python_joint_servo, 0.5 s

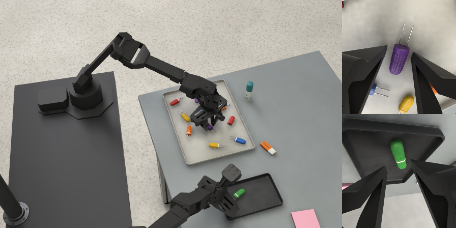R joints 41 27 89 -13 27 19, 509 -101 54, 52 32 -80, -53 85 0, 32. L joints 29 37 71 0 72 150, 509 221 16, 0 0 -100, -86 -51 0, 33. Camera 262 -794 1433, 6 61 -79, 99 -16 -4
right.servo_j([0.724, 0.478, 1.553, -0.225, 0.478, 0.335])
right.gripper.move(0.032)
left.servo_j([0.506, 0.646, 1.243, -0.002, 1.252, 2.616])
left.gripper.move(0.033)

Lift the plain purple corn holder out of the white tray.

right.servo_j([0.724, 0.466, 1.544, -0.215, 0.496, 0.327])
left.servo_j([0.507, 0.646, 1.243, -0.001, 1.252, 2.615])
left.gripper.move(0.018)
